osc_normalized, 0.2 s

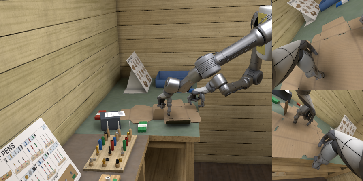R 479 -123 30, 19 -7 -98, 92 -34 21, 23, tips 15 24 122, 17 78 124, 7 47 81, -11 43 72. L 664 -47 18, 0 0 -100, -58 82 -1, 49, tips 11 -6 134, 16 -94 136, 6 -47 80, -11 -43 71. Base. Camera 500 1900 720, 17 -95 -27, -99 -16 -5

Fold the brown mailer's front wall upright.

[0.000, 0.000, 0.000, 0.000, 0.000, 0.000, 0.56, 0.000, 0.000, 0.000, 0.000, 0.000, 0.000, 0.000, 0.000, 0.000, 0.000, 0.000, 0.000, 0.000, 0.000, 0.000, 0.000, 0.000, 0.000, 0.35, 0.000, -0.036, -0.002, 0.001, 0.076, -0.002, 0.000, 0.000, -0.019, 0.000, 0.000, -0.018, 0.000, 0.000, 0.000]
